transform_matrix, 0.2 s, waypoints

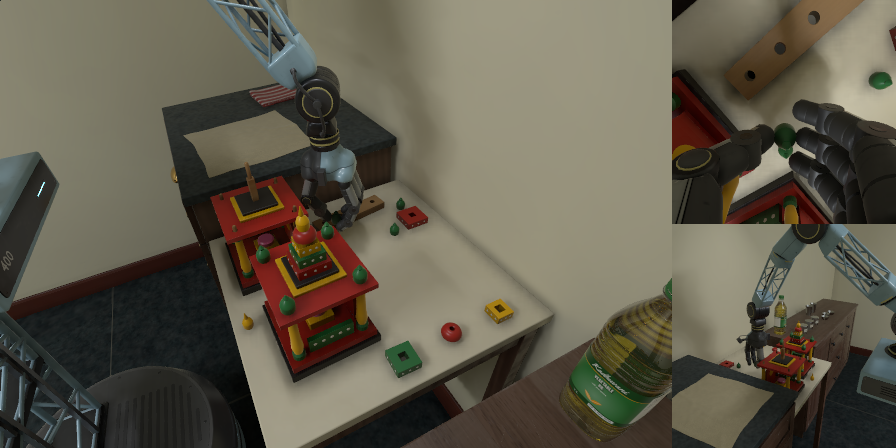R 707 54 851, 4 -1 -100, 85 -53 4, 20, tips 0 -21 175, 30 17 177, 0 22 178, -30 17 177. Base. Camera 504 -579 1364, 24 74 -63, 93 -36 -7
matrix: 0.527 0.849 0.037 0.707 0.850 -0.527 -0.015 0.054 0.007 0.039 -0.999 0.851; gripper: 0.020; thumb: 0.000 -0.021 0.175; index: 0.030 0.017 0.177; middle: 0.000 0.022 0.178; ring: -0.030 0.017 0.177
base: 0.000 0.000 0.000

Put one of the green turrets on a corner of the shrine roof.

matrix: 0.559 0.829 0.033 0.704 0.829 -0.559 -0.019 0.056 0.002 0.038 -0.999 0.905; gripper: 0.005; thumb: 0.000 -0.017 0.174; middle: 0.000 0.016 0.176; ring: -0.030 0.018 0.177
